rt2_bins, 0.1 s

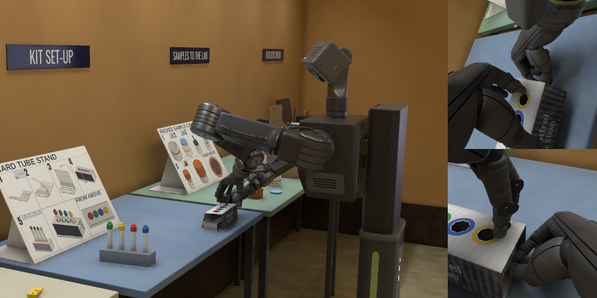R 453 -108 13, -2 59 -80, 100 4 0, 0, tips 13 29 104, 13 49 105, 5 36 63, -9 34 55, -18 33 50. L 415 -67 74, 3 17 -98, -84 54 7, 81, tips 12 10 103, 18 -77 107, 3 -90 105, -10 -90 102, -24 -88 86. Base. Camera -376 1854 605, 39 -91 -16, -92 -40 2

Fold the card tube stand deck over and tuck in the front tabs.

0 128 128 128 128 128 128 237 128 128 128 128 128 128 128 128 128 128 128 128 128 128 128 128 128 128 128 128 128 0 128 128 128 127 126 128 128 128 128 128 128 128 128 128 128 128 128 128
